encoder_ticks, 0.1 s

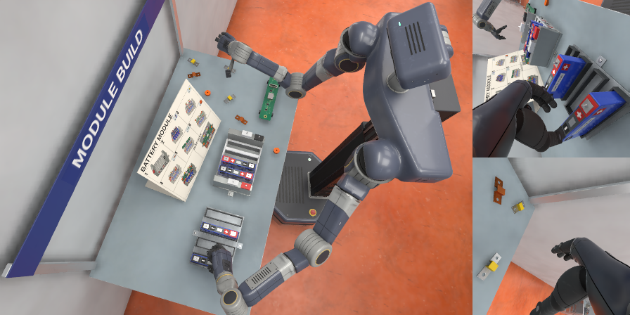R joints 17 29 -8 88 -39 -86 -3, 506 -443 155, -30 -57 -77, 88 -47 0, 96, tips 15 -13 123, 21 106 124, 4 106 125, -13 107 122, -28 104 102. L joints 57 64 -39 36 78 -100 -145, 538 486 140, 53 -5 -84, 22 97 8, 37, tips 15 -21 124, 23 -73 125, 6 -73 126, -10 -40 66, -21 -39 60. Torso joints 671. Base. Camera 510 481 1244, -4 -33 -94, -100 -3 5
2241,2381,1955,3050,1602,1068,2013,96,15,-13,123,21,106,124,4,106,125,-13,107,122,-28,104,102,2698,2780,1608,2456,2937,915,397,37,15,-21,124,23,-73,125,6,-73,126,-10,-40,66,-21,-39,60,671,0,0,2048

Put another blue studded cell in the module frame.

2241,2381,1955,3051,1602,1068,2013,96,15,-13,123,21,106,124,4,106,125,-13,107,122,-28,104,102,2691,2792,1612,2406,2934,932,351,38,15,-21,124,23,-73,125,6,-73,126,-10,-41,66,-21,-39,60,671,0,0,2048
